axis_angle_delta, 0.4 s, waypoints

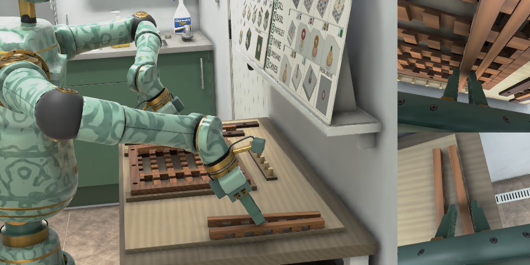R 545 -434 56, 49 0 -87, -1 -100 0, 28. L 460 85 77, 52 0 -85, 0 100 0, 17. Base. Camera 300 -1679 606, 10 95 -28, 99 -12 -5

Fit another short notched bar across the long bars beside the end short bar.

right position: 0.3 0.2 -1.0
left position: 0.1 -0.1 -0.6; rotation: 0.98 -0.05 -0.18 2.9; gripper: 0.0
base: 0.0 0.0 0.0
